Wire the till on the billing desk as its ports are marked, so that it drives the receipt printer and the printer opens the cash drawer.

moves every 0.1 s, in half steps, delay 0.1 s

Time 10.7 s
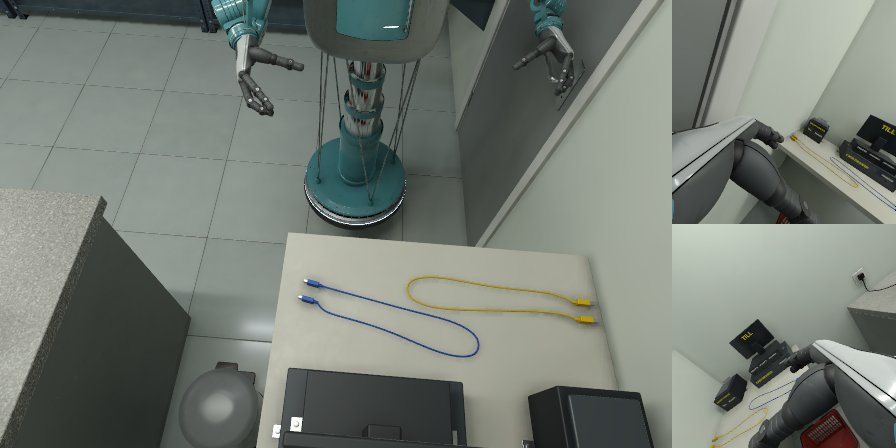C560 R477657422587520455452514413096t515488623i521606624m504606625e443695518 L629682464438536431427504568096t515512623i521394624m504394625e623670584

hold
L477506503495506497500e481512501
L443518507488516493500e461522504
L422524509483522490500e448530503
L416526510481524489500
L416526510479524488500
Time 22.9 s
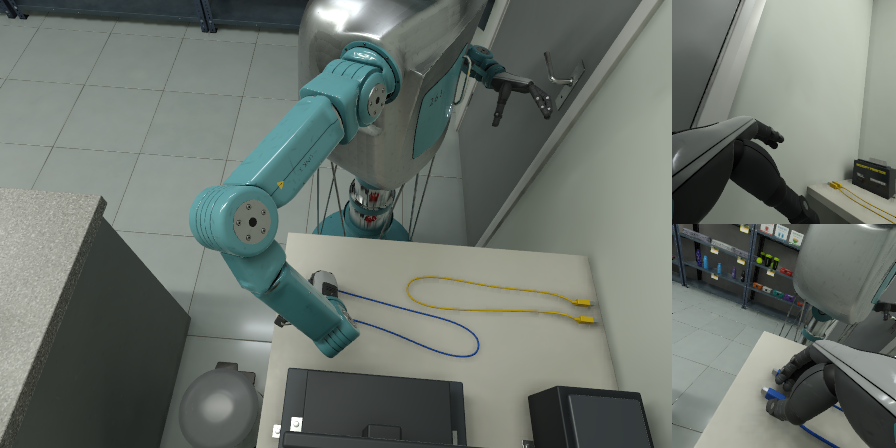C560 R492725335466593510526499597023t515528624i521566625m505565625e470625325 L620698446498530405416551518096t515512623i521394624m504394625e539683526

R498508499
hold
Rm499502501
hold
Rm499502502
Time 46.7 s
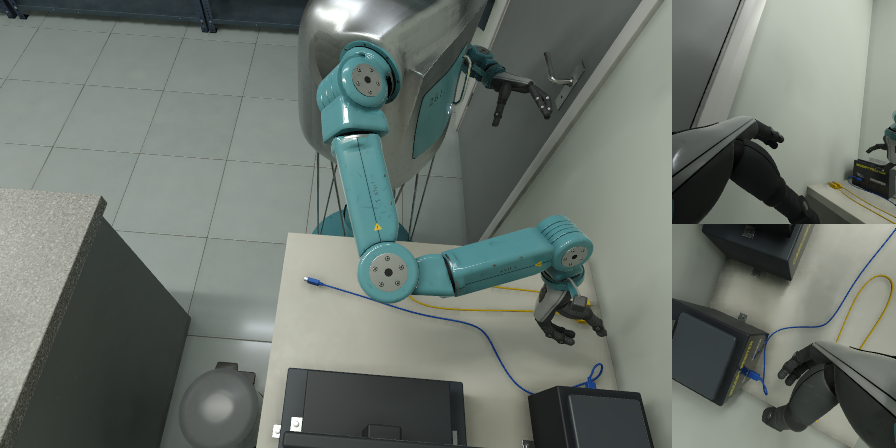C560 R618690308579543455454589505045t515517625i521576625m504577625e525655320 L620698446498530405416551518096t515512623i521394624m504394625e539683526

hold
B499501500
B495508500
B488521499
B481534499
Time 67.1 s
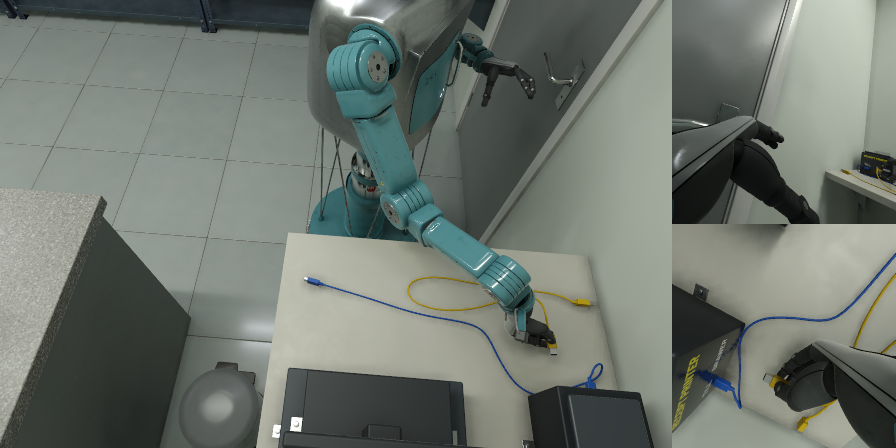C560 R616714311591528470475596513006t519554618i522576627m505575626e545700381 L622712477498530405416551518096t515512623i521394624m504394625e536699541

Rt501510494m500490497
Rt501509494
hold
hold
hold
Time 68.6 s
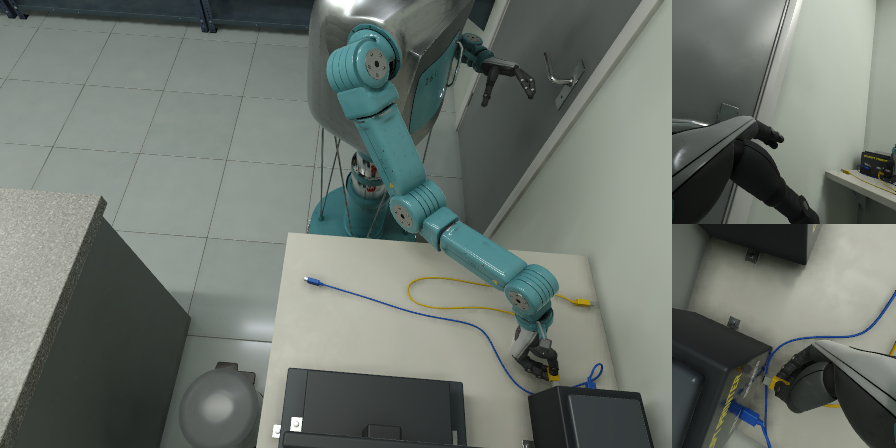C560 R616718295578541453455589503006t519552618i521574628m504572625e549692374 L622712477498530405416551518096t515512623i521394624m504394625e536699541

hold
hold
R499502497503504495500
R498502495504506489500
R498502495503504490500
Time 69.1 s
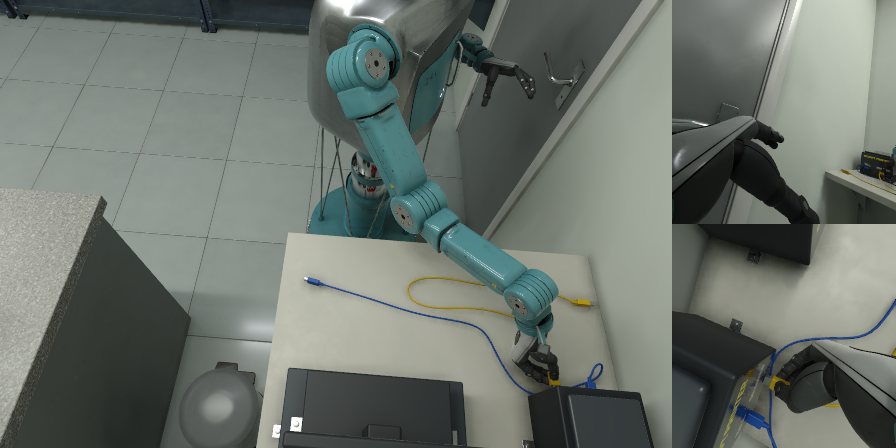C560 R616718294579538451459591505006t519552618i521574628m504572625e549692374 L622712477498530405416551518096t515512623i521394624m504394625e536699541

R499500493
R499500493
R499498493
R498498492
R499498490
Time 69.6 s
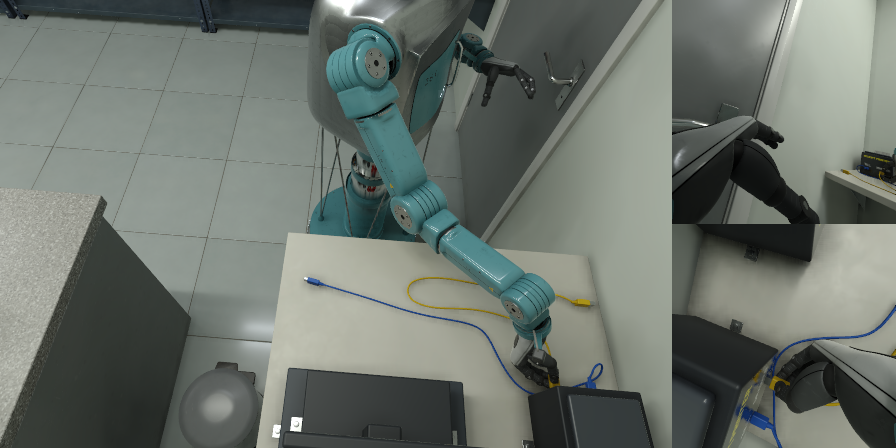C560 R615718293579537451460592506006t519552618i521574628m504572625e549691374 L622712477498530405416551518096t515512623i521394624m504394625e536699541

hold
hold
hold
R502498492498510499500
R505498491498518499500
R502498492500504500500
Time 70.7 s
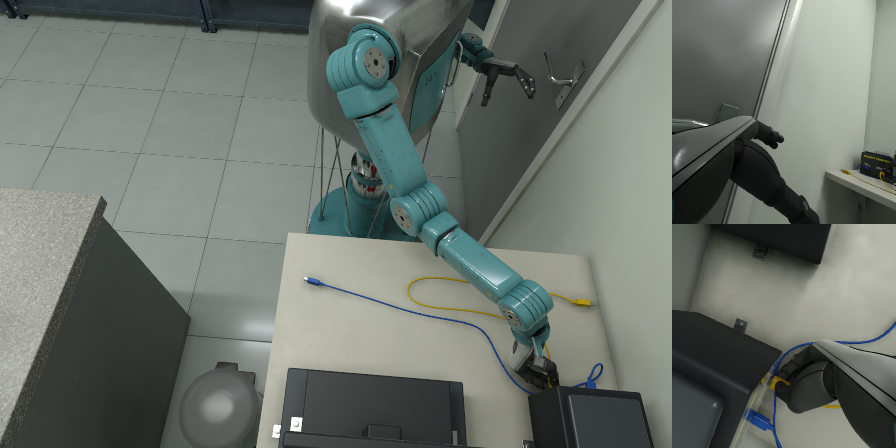C560 R615718291582538457460591504005t518552618i521574628m504572625e548689371 L622712477498530405416551518096t515512623i521394624m504394625e536699541

R507498495498524499500
R508498493498522499500
R502498492498506499500
R496498491498486499500
R492498489498476499500
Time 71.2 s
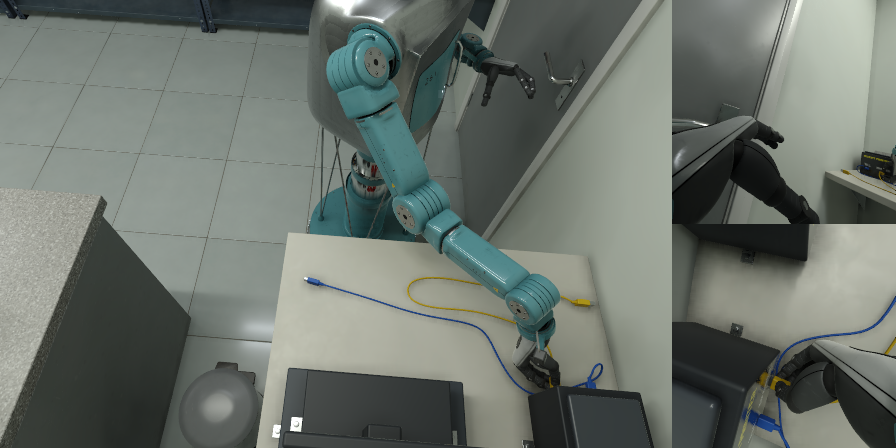C560 R616718291577538448461592508005t518552618i521574628m504572625e549690372 L622712477498530405416551518096t515512623i521394624m504394625e536699541

R492498486497478501500
R497498489497496501500
R503498490498514499500
R507498492498524499500
R508498493498524499500
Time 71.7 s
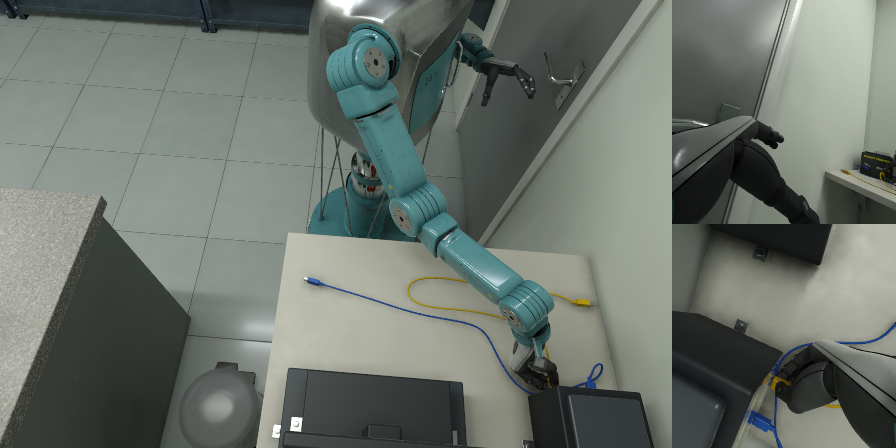C560 R615718291579538452460591507005t518552618i521574628m504573625e549689372 L622712477498530405416551518096t515512623i521394624m504394625e536699541

R503498490498506499500
R497498489498486499500
R492498486497476501500
R492498486496478500500
R498498487497496498500
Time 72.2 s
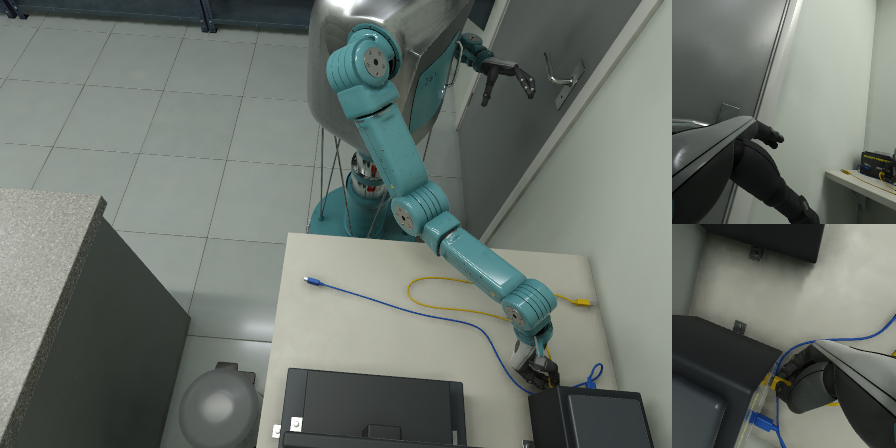C560 R615718291581538456460591505005t518553618i521574628m504573625e548689371 L622712477498530405416551518096t515512623i521394624m504394625e536699541

R503498490498512499500
R505498491498514499500
R502498492
hold
hold
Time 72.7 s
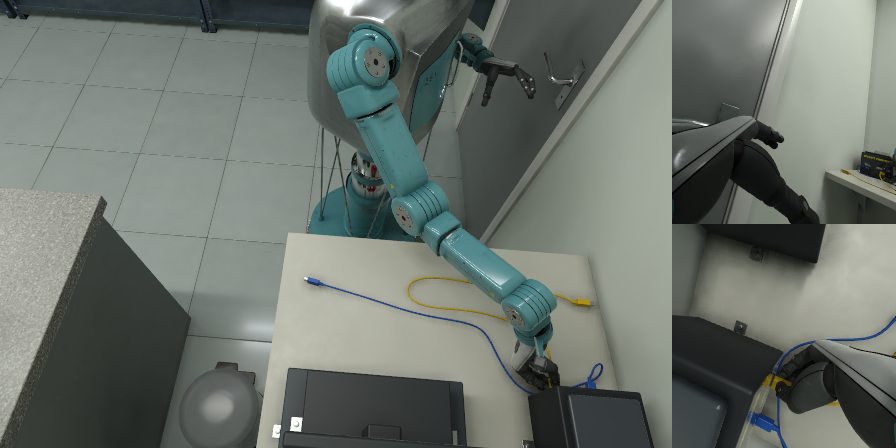C560 R615718291579538452460592507005t518553618i521574628m504573625e549689372 L622712477498530405416551518096t515512623i521394624m504394625e536699541

R502498492497510501500
R505500491497518501500
R501498489498506499500
R497498489498486499500
R493500487498476499500
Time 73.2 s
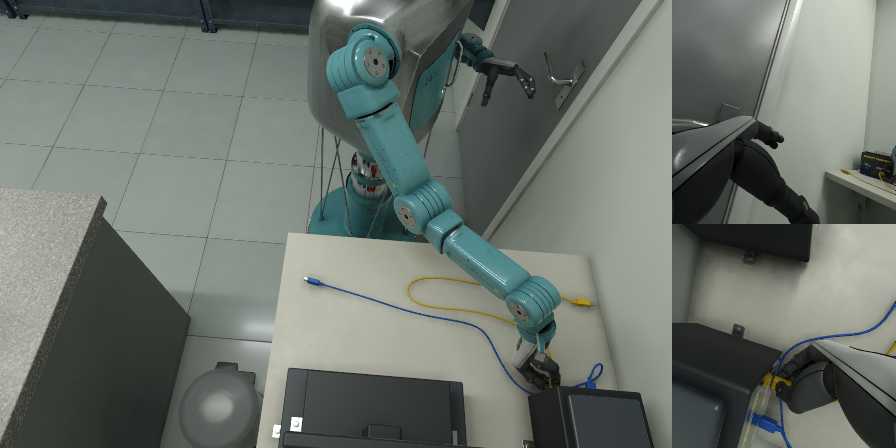C560 R615718290577538448461592508005t518553618i521574628m504573625e550689372 L622712477498530405416551518096t515512623i521394624m504394625e536699541

R493500487498478499500
R499498490497496501500
R502498492497514501500
R504498493498524499500
R506498494498522499500
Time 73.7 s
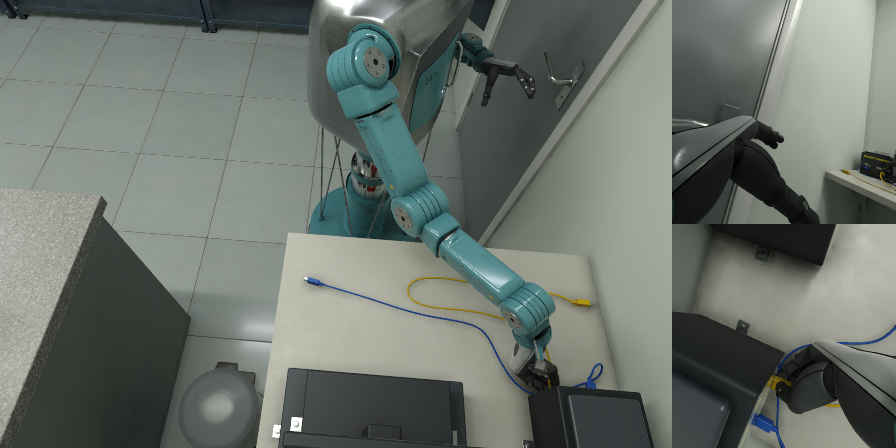C560 R615718290578538450460591508005t517553618i521574628m504573625e550689372 L622712477498530405416551518096t515512623i521394624m504394625e536699541

R502498492497506501500
R497498489497486501500
R493498487498476499500
R493498487498478499500
R499498490497496498500
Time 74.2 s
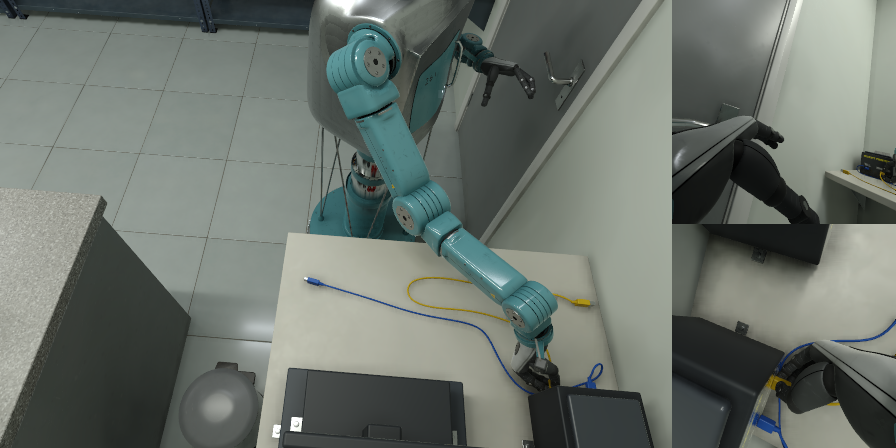C560 R615718290581538456460591505005t518553618i521574628m504573625e549688370 L622712477498530405416551518096t515512623i521394624m504394625e536699541

R502498492497514498500
R504498493497524501500
R505498491497524501500
R501498489497506501500e497496494
R497498489498486499500e485494485
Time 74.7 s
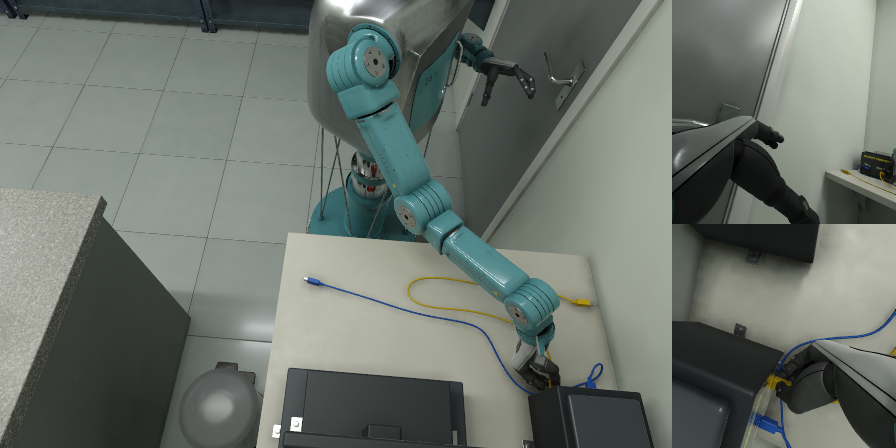C560 R615718290575538446461591509005t518553617i521574628m504573625e550688372 L622712477498530405416551518096t515512623i521394624m504394625e536699541

R493500487498476499500e483492481
R493500487498478499500e486492483
R497500489497496501500
R500498491497512501500
R500498491497512501500
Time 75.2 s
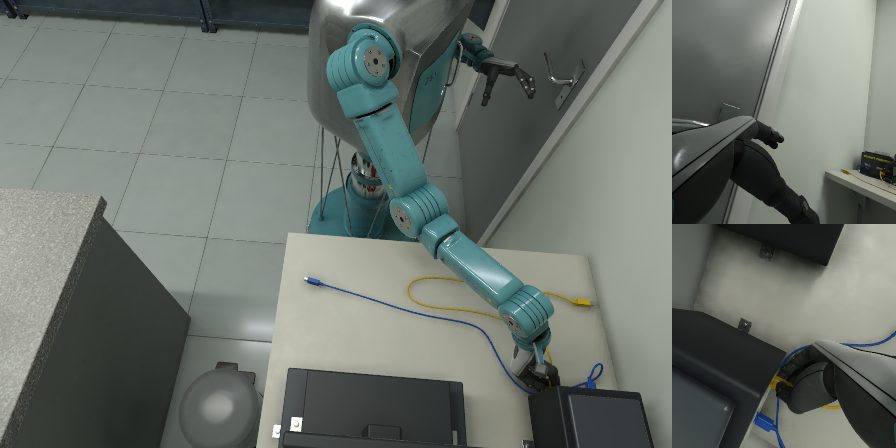C560 R615718290581538455460592505005t517553617i521574628m504573625e549688370 L622712477498530405416551518096t515512623i521394624m504394625e536699541

hold
R499500490498502499500
hold
hold
R498500499
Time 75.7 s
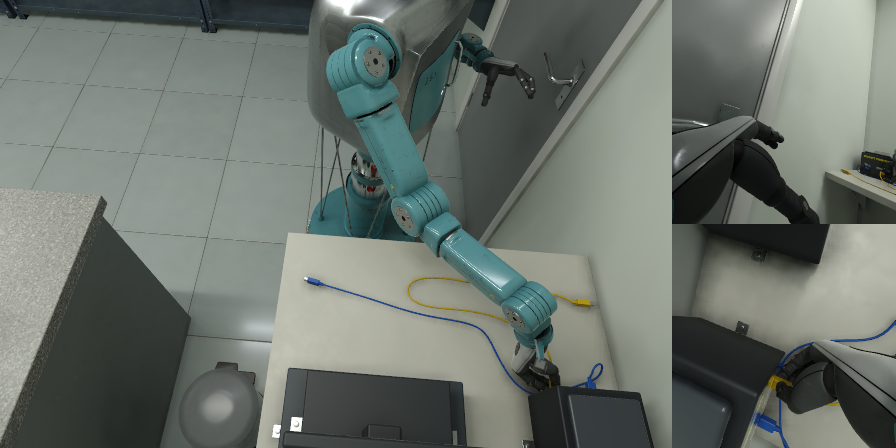C560 R615718290579538452461592507005t517553617i521574628m504573625e549688370 L622712477498530405416551518096t515512623i521394624m504394625e536699541

R499500506
R499500506
hold
hold
Rt498489505i500504499m500508500
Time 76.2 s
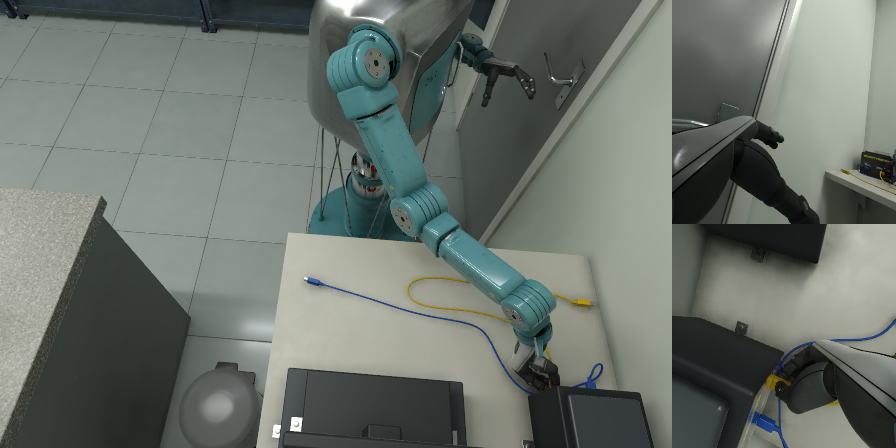C560 R615718290579537451461592506005t519552618i522574628m505572625e549689371 L622712477498530405416551518096t515512623i521394624m504394625e536699541

Rt497472506i499509498m500514499
Rt497469507i498509498
Rt497472504i499509498
Rt499491501i500498498m500499500
Rt500504500i501494500m500495501
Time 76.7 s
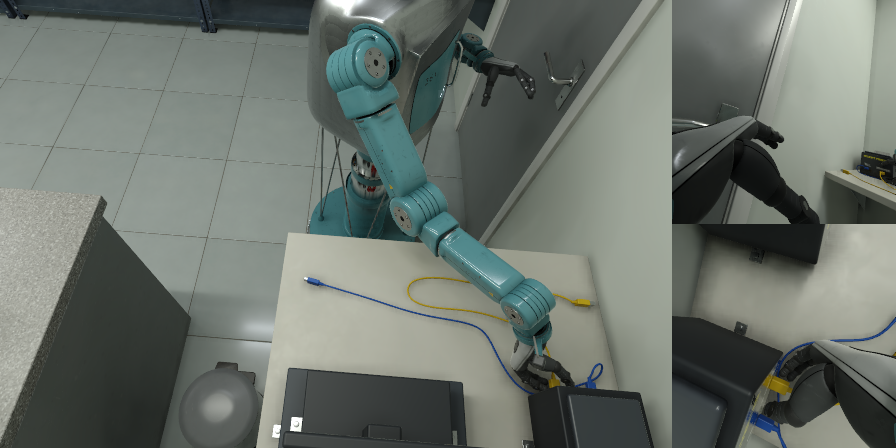C560 R615718291579537451461592506049t515520625i520583625m504586624e548690372 L622712477498530405416551518096t515512623i521394624m504394625e536699541

Rt500509499
Rt500508500
hold
hold
hold
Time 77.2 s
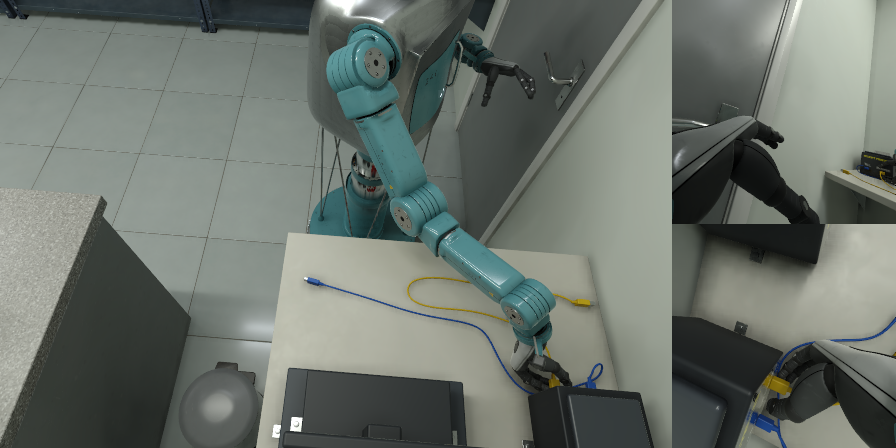C560 R615718291579537451461592506034t515530625i521577626m505581625e548690372 L622712477498530405416551518096t515512623i521394624m504394625e536699541

hold
R477494508t500489500i500498500m500494500
R456486517498498503500t500486500i500501500m500497500
R452464524492490509500
R463444525488480514500
R482444524486474517500
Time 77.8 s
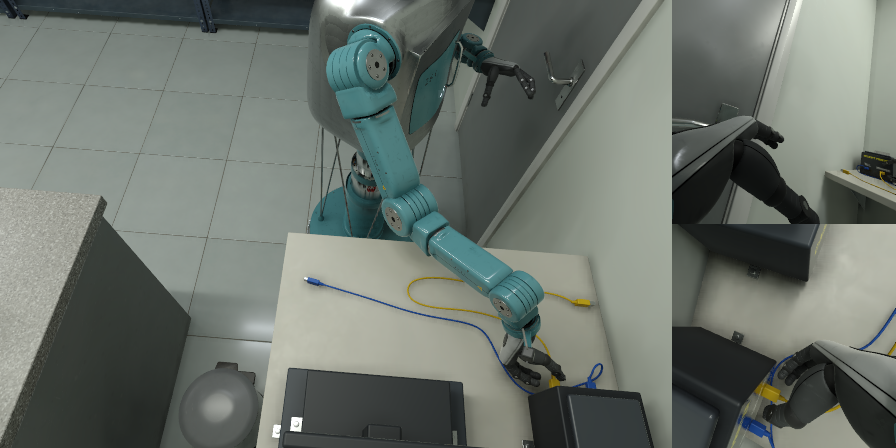C560 R607712294580539454456590500045t515517625i521577626m505577625e542695373 L622712477498530405416551518096t515512623i521394624m504394625e536699541

R499454522484472521500
R514468524484472521500
R520478525484472521500
R524486527484472521500
R524490527484472521500
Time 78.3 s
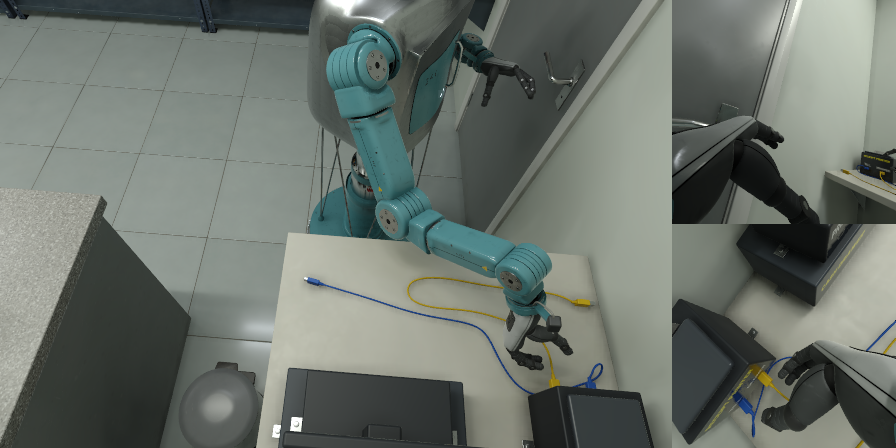C560 R609703302582548468444579475047t515516625i521578626m505578625e541694371 L622712477498530405416551518096t515512623i521394624m504394625e536699541

R527492526484472521500e498494492
R528494527484472521500e499494493
R530496528484472521500e503494495
R530498528484472521500
R530498528484474521500
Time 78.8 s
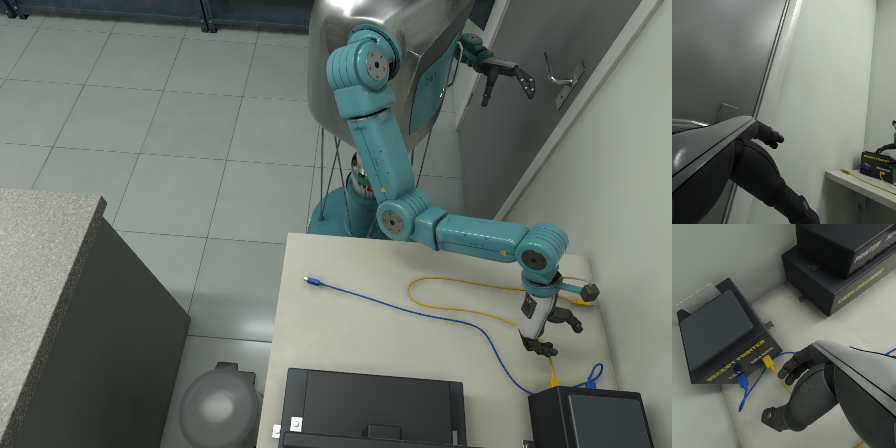C560 R616702310578560481440561448047t515516625i521578626m505578625e542692370 L622712477498530405416551518096t515512623i521394624m504394625e536699541

R530498528483474518500
R532500529485472519500
R533500530484472521500
R533500530484472521500
R533502530484472521500
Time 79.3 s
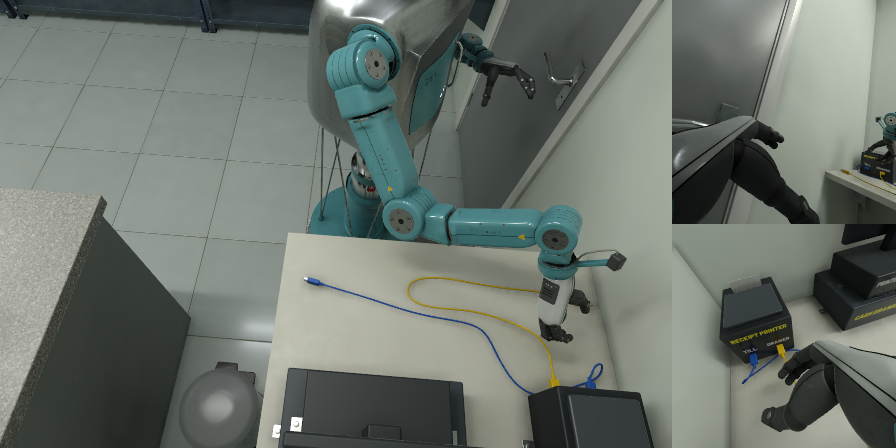C560 R624702318569572489446540426047t515516625i521578626m505578625e546690370 L622712477498530405416551518096t515512623i521394624m504394625e536699541

R533502532484472521500
R533502532484472521500
R533502530485472519500
R532504529485472519500
R533504530482472520500
